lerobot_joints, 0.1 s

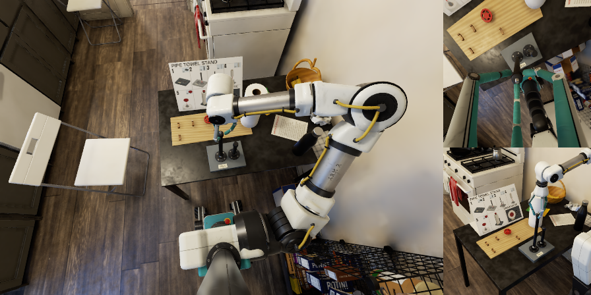R joints 144 30 -118 124 128 -71 -136, 446 -63 329, 0 0 -100, -85 -53 0, 30, tips 0 -21 199, 19 11 199, -18 10 200. Torso joints 315. Camera 88 -14 1075, 37 -5 -93, -15 -99 0
{"j1.pos": 144.0, "j2.pos": 30.3, "j3.pos": -117.6, "j4.pos": 123.9, "j5.pos": 127.6, "j6.pos": -70.5, "j7.pos": -135.7, "grip.pos": 17, "thumb_x.pos": 0.0, "thumb_y.pos": -21.2, "thumb_z.pos": 199.4, "index_x.pos": 18.8, "index_y.pos": 11.1, "index_z.pos": 199.5, "middle_x.pos": -18.0, "middle_y.pos": 10.1, "middle_z.pos": 199.8, "t1.pos": 315.2}

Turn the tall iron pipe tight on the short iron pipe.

{"j1.pos": 146.0, "j2.pos": 29.0, "j3.pos": -119.9, "j4.pos": 123.7, "j5.pos": 129.2, "j6.pos": -68.7, "j7.pos": -123.7, "grip.pos": 6, "thumb_x.pos": 0.0, "thumb_y.pos": -16.1, "thumb_z.pos": 199.5, "index_x.pos": 14.8, "index_y.pos": 8.1, "index_z.pos": 199.5, "middle_x.pos": -13.0, "middle_y.pos": 7.1, "middle_z.pos": 199.8, "t1.pos": 315.1}
